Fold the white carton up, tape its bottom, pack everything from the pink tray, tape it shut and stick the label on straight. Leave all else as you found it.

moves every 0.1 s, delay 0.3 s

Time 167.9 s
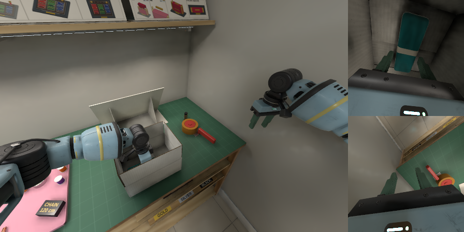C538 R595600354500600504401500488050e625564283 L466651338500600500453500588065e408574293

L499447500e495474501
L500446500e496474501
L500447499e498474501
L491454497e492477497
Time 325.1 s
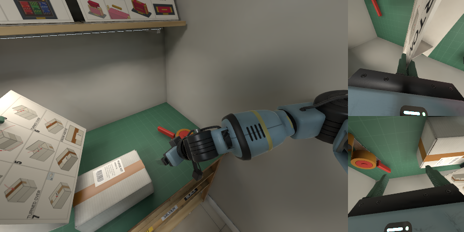C538 R496612329454576545429500429100e594547304 L369568323530580552418549471003e356548221

hold
hold
hold
B500501505
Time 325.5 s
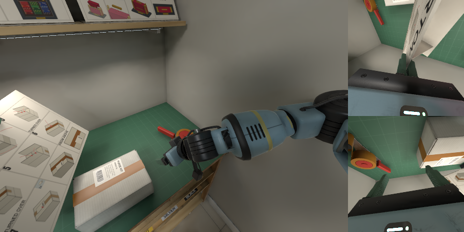C538 R496612329454576545429500429100e594547304 L369568322535580549415549480003e356548222

B499505518
L499500499499501499500 B497510535
B496513550
L497500498 B495516559
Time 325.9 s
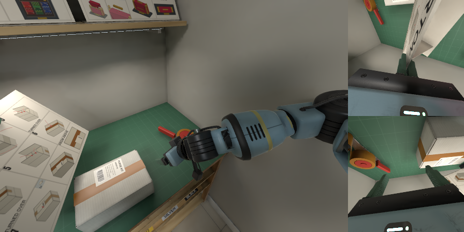C538 R495612329454576545429500429100e595547303 L369568322535580549415549480003e356548223

B495517561
B495515557
B496512547
B497508532
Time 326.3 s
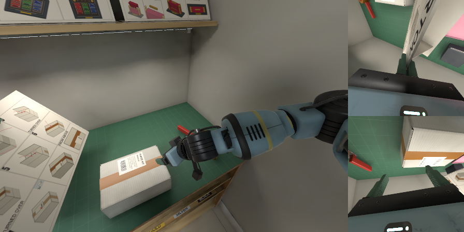C538 R496612329454576545429500429100e598547302 L369568322535580548415549480003e357548226

B499504514
hold
hold
hold
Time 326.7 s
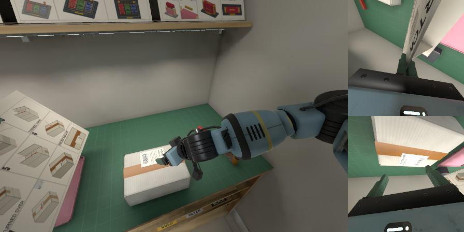C538 R496612329454577546429500429100e595547304 L369568322536580548415550480003e357548223

hold
hold
hold
hold
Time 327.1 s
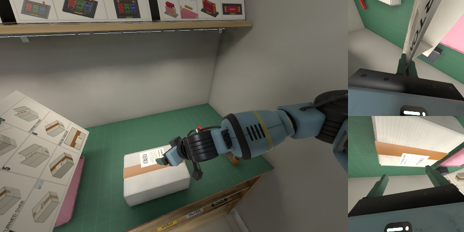C538 R496612329454576545429500429100e594547304 L369568322535580548415549480003e356548222

R497503495
R493508488
R486514479
R482520473
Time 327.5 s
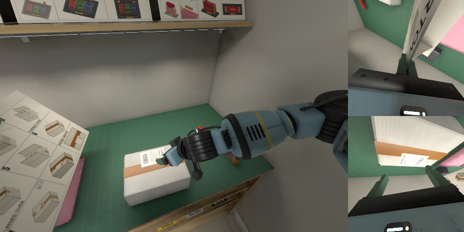C538 R495612329454576546429500429100e594547304 L369568322535580548415549480003e356548222

R480524469e473523507
R481524471500501500500
R488520482
R495515493
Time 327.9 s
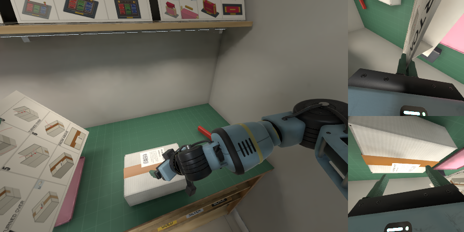C538 R490618321454577545429500429100e588553306 L369568322535580548415549480003e356548222

R500513498
R501512499
R500509500
R500506501
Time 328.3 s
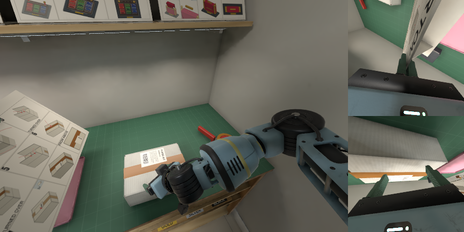C538 R484628312455577546429500430100e580562307 L369568321535580548415549480003e356548222

R498504505
R497504511
R494504521500499500500e496493501
R491504529
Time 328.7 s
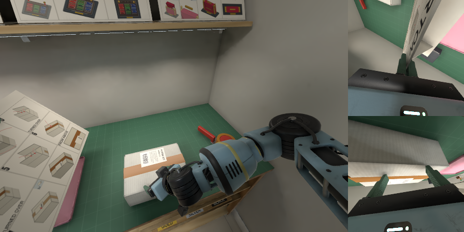C538 R484631312455576546429500430100e580565307 L369568322535580548415549480003e356548222

R490504534499499499500
R491504535499499499500
R491504536
R490504536500500500500e488495503
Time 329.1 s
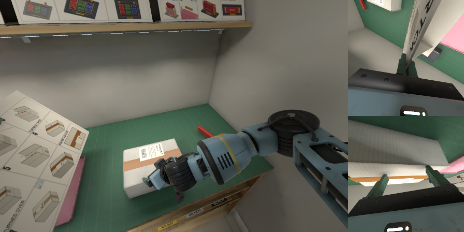C538 R481631322454576545430500429100e578563308 L369568322535580548415549480003e356548223

R490504536500500500500e486494503
R490504535500499500500e485496502
R491504536e484497501
R491504536
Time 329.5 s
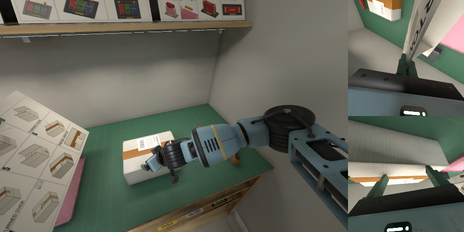C538 R476631336453576544431500428100e574559309 L369568322535580548415549480003e356548223

R491504535500500500500
R490504535500499500500
R490504535
R490504535
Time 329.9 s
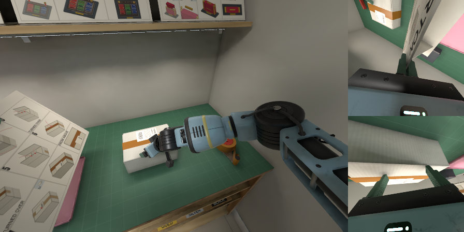C538 R472631351453576544432500427100e567557310 L369568322535580548415549480003e356548223

R491504534500499499500
R491504532
R493504525500500500500
R496504516e485507496
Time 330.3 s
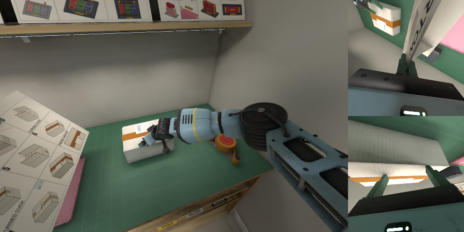C538 R468631363452576543433500426100e558558309 L369568322535580548415549480003e356548223

R499504508
R500504504
hold
hold
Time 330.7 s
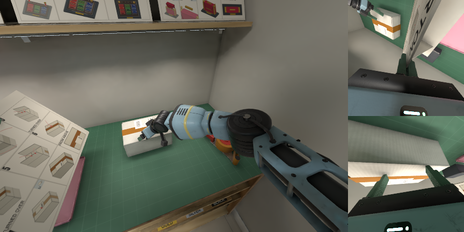C538 R465631374452577542434500425100e550562308 L369568322535580548415549480003e356548223

R503499501
R506493499
R511481496
R514471493
R516469492
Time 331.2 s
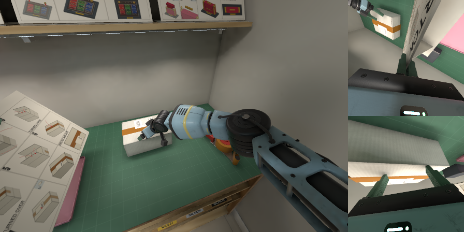C538 R465631374452577542434500425100e550562308 L369568322535580548415549480003e356548222

R515471492e522474502
R512478494
R507487496
R503495498
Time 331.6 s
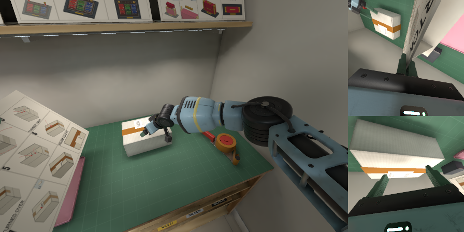C538 R471620371452577543434500425100e559553309 L369568322535580549415549480003e356548222

hold
R500500500
hold
R502500501 L501499500
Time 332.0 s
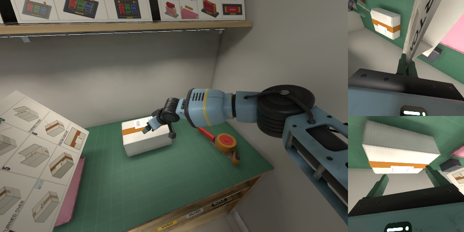C538 R474613369452577543434500425100e565547309 L369568322535580548415549480003e356548222

R508500504 L507499500500503499500
R516501508 L516498499500506499500
R529501514 L529498499499511500500
R540500520 L540496499500515500500
R548500524e529505497 L547496499500517499500
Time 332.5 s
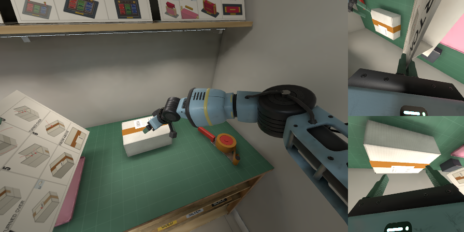C538 R476613370452577543434500425100e566547310 L370568322537580548415550482003e356548223

R550500525e528506496 L548495498500518499500
R549500525e526509496 L548495498500519500500
R549502525e523512496 L547496498500519500500
R549500526e520512495 L547496498499518499500
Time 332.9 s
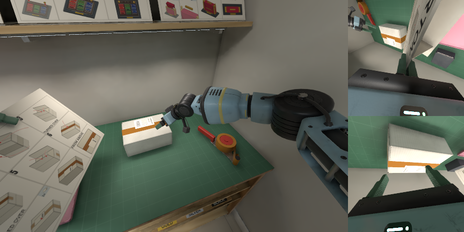C538 R489613377452577542434500425100e577549309 L383567321544580541413549497003e356548227

R549499526e515513495 L548495498500518499500
R548500525e510512496 L547496498500518500500
R544500522e505511498 L547497498500518500500
R532500516e501508499 L548498499499519499500
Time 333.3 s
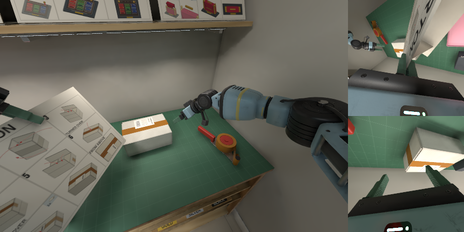C538 R514613389452577542434500425100e587553307 L407565320555580525417550525003e358547237

R520500511e499504500 L548500501499519499500
R509501506 L549504504500518500500
L550508506500517500500e523498540
R500499500 L550511509500516499500e527499540
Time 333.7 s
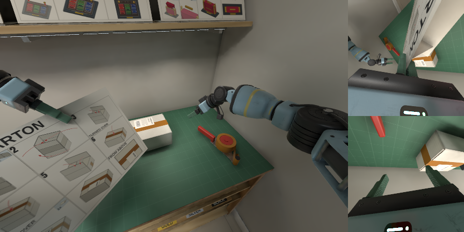C538 R533613399452577542434500425100e590558306 L428564320560580508427549547003e362546251

L548515512499515500500e530503540
L546521515499513500500e533506539
L544524518499511500500
L541524519500510500500
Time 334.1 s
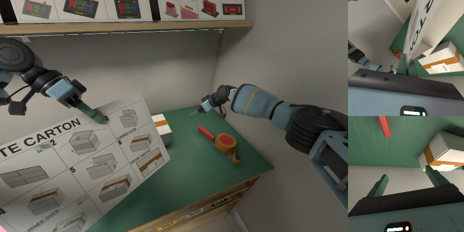C538 R535613400452577543434500425100e589559306 L450567323560580492443549566003e372546268

L539527519500509500500
L539528520499509500500
L539529521499509500500
L536532519500508500500e543510521
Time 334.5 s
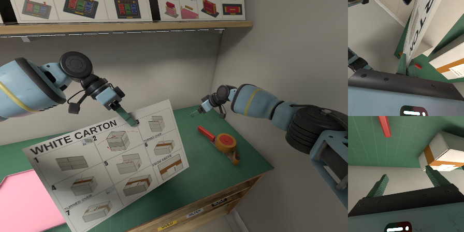C538 R535613400452577543434500425100e589559306 L470578330557580481456549575003e388549285

L529534516500506500500
L516530510
L504524503
L498514500
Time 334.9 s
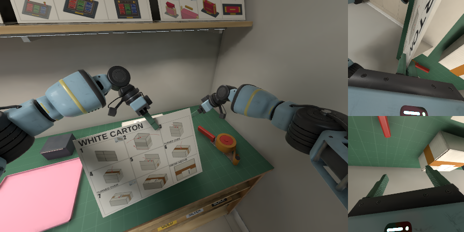C538 R535613400452577543434500425100e589559305 L487591339554580473468549581003e407555296

L498508499499500501540
L500503500500500500540
L500502500500500500540
hold
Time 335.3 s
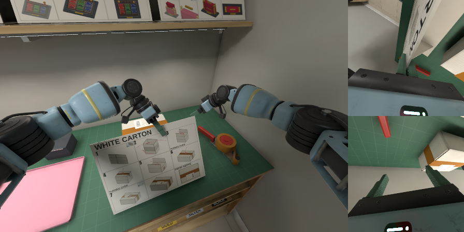C538 R535613400452577543434500425100e590559306 L491602341553580471469549581003e413560298

hold
hold
hold
hold
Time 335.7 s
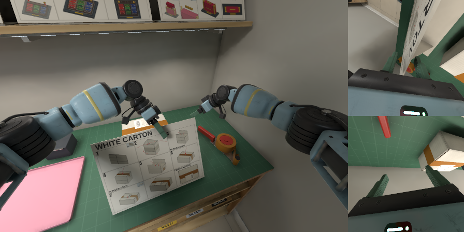C538 R535613400452577543434500425100e589559306 L491603341552580471469549581050e413560298

hold
hold
R500499500
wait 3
L497494502
L492488505
L486478508
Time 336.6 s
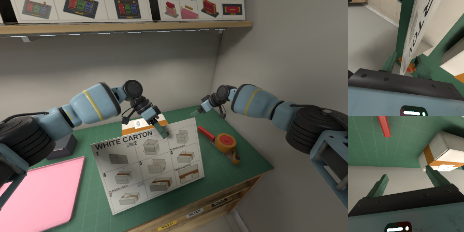C538 R535613400452577543434500425100e589558306 L491602341552580471469549581050e413560298

L481471510
L478467512e497480500
L479469511e499480500
L484476508e500486500
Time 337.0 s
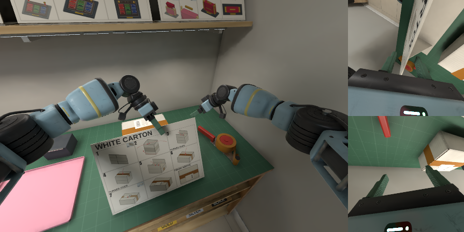C538 R535613400452577543434500425100e589559306 L488597343552580471469549581050e413558298

L490485505
L496494503
hold
hold
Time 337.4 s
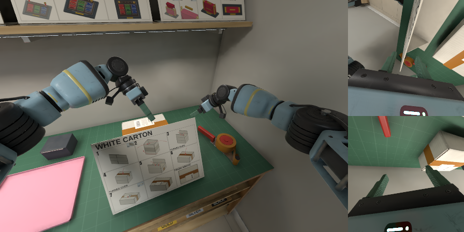C538 R535613400452577543434500425100e589559306 L479584348553580471469549581050e412550298

hold
hold
hold
hold
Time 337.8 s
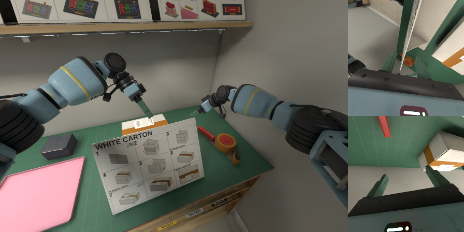C538 R535613400452577543434500425100e589559306 L478582349552580471469549581050e412549298

hold
hold
hold
hold
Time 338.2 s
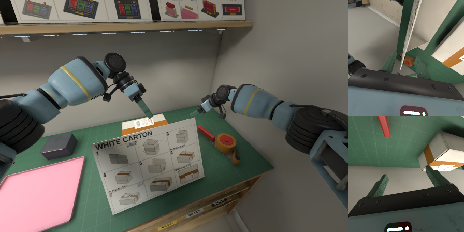C538 R535613400452577543434500425100e589559306 L478582349552580471469549581050e412549298

hold
hold
hold
hold
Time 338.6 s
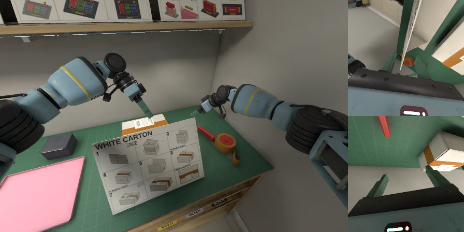C538 R535613400452577543434500425100e589559306 L478582349552580471469549581050e412549298

done
